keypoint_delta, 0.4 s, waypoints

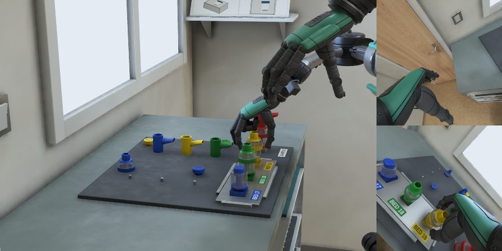R 166 477 1461, 1 100 2, -100 1 3, 55, tips 15 12 124, 24 82 125, 7 82 125, -10 40 66, -22 40 59. L 185 216 926, 1 100 0, 99 -1 11, 96, tips 15 12 123, 21 -106 124, 4 -106 125, -13 -107 122, -28 -104 102. Base. Camera 553, 0 28 96, 100 2 0

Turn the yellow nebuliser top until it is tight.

R501499500473501537518499459t500505500i500494500m500494500r500500500l500500500 L499500500 B500500500
